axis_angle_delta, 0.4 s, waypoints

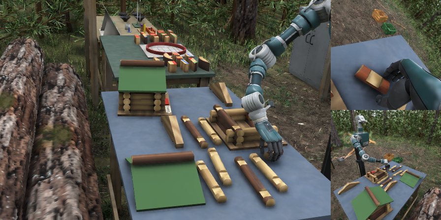R 492 65 24, 1 0 -100, -19 98 0, 48, tips 15 15 124, 21 79 126, 4 79 125, -13 79 122, -28 81 109. Base. Camera 1525 1010 789, -45 -79 -41, -88 48 4

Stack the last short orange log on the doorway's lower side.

position: 0.0 -0.1 -0.5; rotation: -0.02 -0.91 -0.42 0.1; gripper: 1.5; thumb: 0.0 1.5 0.0; index: 0.0 -1.4 0.0; middle: 0.0 -1.6 0.0; ring: 0.0 -1.7 0.0; little: 0.0 -1.6 0.0
base: 0.0 0.0 0.0
